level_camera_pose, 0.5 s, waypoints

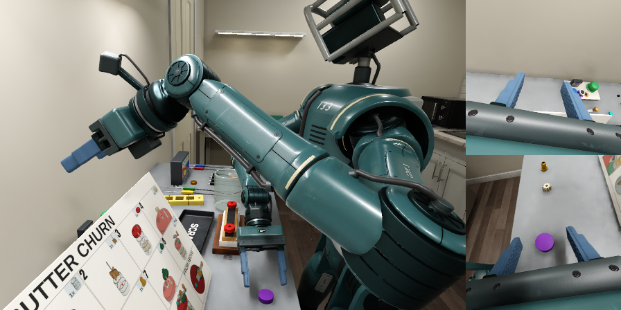R 91 458 552, 9 63 -77, -99 0 -11, 73. L -221 140 434, -81 57 15, 19 1 98, 61. Base. Camera 499, 1 28 96, 100 -4 0
R523614388509563423401500489073 L445535359419557515519501598061 B500500500

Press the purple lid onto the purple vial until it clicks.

R523616388509563423401500488065
